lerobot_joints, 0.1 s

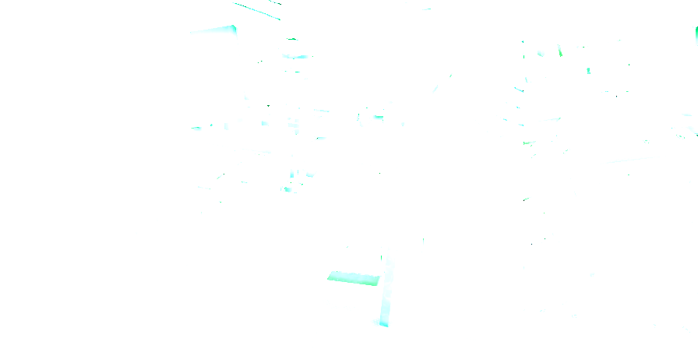R joints 112 27 -90 96 -69 98 -109, 432 -89 179, 0 0 -100, 0 -100 0, 128. L joints 113 38 -114 96 107 -79 80, 483 194 66, 0 0 -100, 46 -89 0, 128. Torso joints 298. Base. Camera -231 837 403, 73 -58 -36, -62 -79 1
{"right_j1.pos": 112.0, "right_j2.pos": 26.7, "right_j3.pos": -89.9, "right_j4.pos": 95.7, "right_j5.pos": -69.2, "right_j6.pos": 97.8, "right_j7.pos": -109.5, "right_grip.pos": 100, "left_j1.pos": 112.9, "left_j2.pos": 38.1, "left_j3.pos": -113.8, "left_j4.pos": 96.3, "left_j5.pos": 106.8, "left_j6.pos": -79.3, "left_j7.pos": 80.0, "left_grip.pos": 100, "t1.pos": 298.2, "forward.pos": 0.0, "left.pos": 0.0, "turn_left.pos": 0.0}

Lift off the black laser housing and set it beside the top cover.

{"right_j1.pos": 112.1, "right_j2.pos": 26.6, "right_j3.pos": -89.9, "right_j4.pos": 95.6, "right_j5.pos": -69.2, "right_j6.pos": 97.9, "right_j7.pos": -109.5, "right_grip.pos": 100, "left_j1.pos": 117.7, "left_j2.pos": 41.4, "left_j3.pos": -112.9, "left_j4.pos": 99.2, "left_j5.pos": 109.7, "left_j6.pos": -83.5, "left_j7.pos": 79.5, "left_grip.pos": 100, "t1.pos": 297.8, "forward.pos": -0.1, "left.pos": 0.0, "turn_left.pos": 0.0}
